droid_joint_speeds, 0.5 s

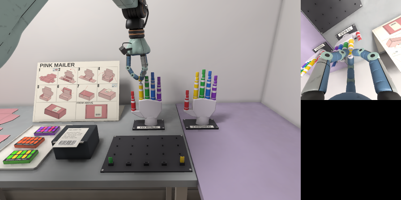R joints -13 34 69 -4 67 -45, 577 129 229, 3 -2 -100, 50 86 0, 10, tips 0 -13 145, 10 6 145, -12 7 145. Torso joints 258. Base. Camera -16 -276 400, 80 48 -36, 51 -86 -3

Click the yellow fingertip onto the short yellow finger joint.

[0.00, 0.04, 0.03, 0.00, -0.07, 0.00, 1.00, 0.000, 0.000, 0.000, 0.000, 0.000, 0.000, 0.000, 0.000, 0.000, 0.000, 0.000, 0.000, 0.000]
